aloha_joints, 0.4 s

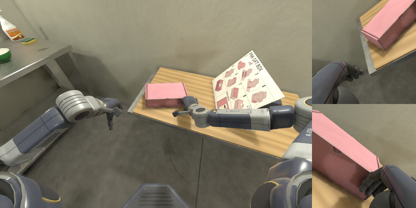R joints 44 85 -123 102 6 -52 106, 568 -173 812, 36 1 -93, 93 1 36, 31, tips 15 24 124, 21 70 125, 4 69 125, -13 75 121, -27 73 110. L joints 64 65 -79 126 49 -86 42, 427 187 914, 0 0 -100, -98 18 0, 96, tips 15 12 123, 21 -106 124, 4 -106 125, -13 -107 122, -28 -104 102. Torso joints 508. Base. Head 0 49. Camera 111 0 1367, 66 0 -75, 0 -100 0
[1.115, 1.136, -1.370, 2.202, 0.860, -1.502, 0.727, 1.00, 0.015, 0.012, 0.123, 0.021, -0.106, 0.124, 0.004, -0.106, 0.125, -0.013, -0.107, 0.122, -0.028, -0.104, 0.102, 0.772, 1.489, -2.141, 1.779, 0.097, -0.906, 1.852, 0.32, 0.015, 0.024, 0.124, 0.021, 0.070, 0.125, 0.004, 0.069, 0.125, -0.013, 0.075, 0.121, -0.027, 0.073, 0.110, 0.508, 0.000, 0.000, 0.000, -0.001, 0.852]

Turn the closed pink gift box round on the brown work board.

[1.113, 1.140, -1.363, 2.202, 0.867, -1.506, 0.728, 1.00, 0.015, 0.012, 0.123, 0.021, -0.106, 0.124, 0.004, -0.106, 0.125, -0.013, -0.107, 0.122, -0.028, -0.104, 0.102, 0.668, 1.623, -2.165, 1.493, 0.432, -0.592, 1.683, 0.44, 0.015, 0.018, 0.124, 0.021, 0.075, 0.125, 0.004, 0.077, 0.125, -0.012, 0.076, 0.121, -0.028, 0.077, 0.110, 0.506, 0.000, 0.000, 0.000, 0.000, 0.852]
